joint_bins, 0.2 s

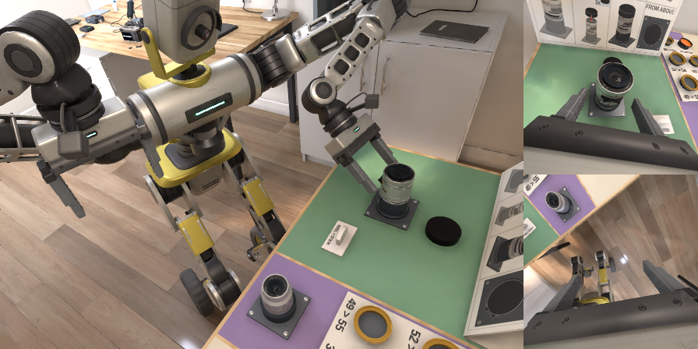R joints 155 54 -114 107 -47 109 -128, 315 -251 1056, 0 0 -100, 0 -100 0, 110. L joints 131 48 -127 140 -128 76 -73, 440 200 882, 75 14 -64, 18 -98 0, 78. Torso joints 239. Base. Camera 751 -255 1376, -65 37 -66, 58 81 -12

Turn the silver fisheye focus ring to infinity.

128 128 128 128 128 128 128 255 116 143 136 119 121 117 102 181 128 128 128 128
